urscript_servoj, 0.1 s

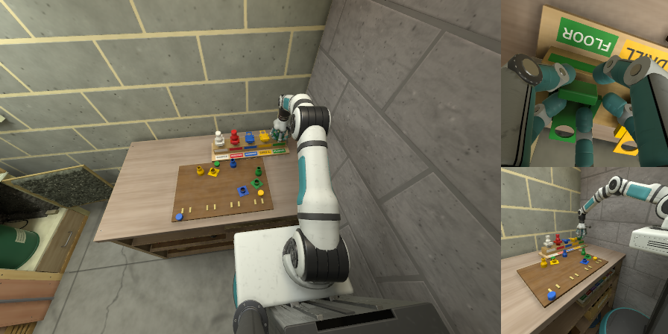R joints 8 61 59 0 59 -63, 756 -98 125, 1 -1 -100, 57 82 0, 38, tips 0 -27 147, 25 -9 146, 16 22 147, -16 21 147, -26 -9 147. Torso joints 760. Base. Head -7 54. Camera 16 178 876, 58 -7 -81, -12 -99 0
servoj([0.1392, 1.0590, 1.0320, -0.0076, 1.0362, -1.0945])
rq_move(194)
set_thumb([0.000, -0.027, 0.147])
set_index([0.025, -0.009, 0.146])
set_middle([0.016, 0.022, 0.147])
set_ring([-0.016, 0.021, 0.147])
set_little([-0.026, -0.009, 0.147])
set_torso([0.760])
set_base([0.000, 0.000, 0.0000])
set_head([-0.1200, 0.9482])

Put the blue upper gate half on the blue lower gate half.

servoj([0.1325, 1.0076, 1.0732, -0.0089, 1.0466, -1.0523])
set_thumb([0.000, -0.028, 0.147])
set_index([0.027, -0.009, 0.146])
set_middle([0.016, 0.022, 0.146])
set_ring([-0.017, 0.022, 0.147])
set_base([0.000, 0.000, -0.0001])
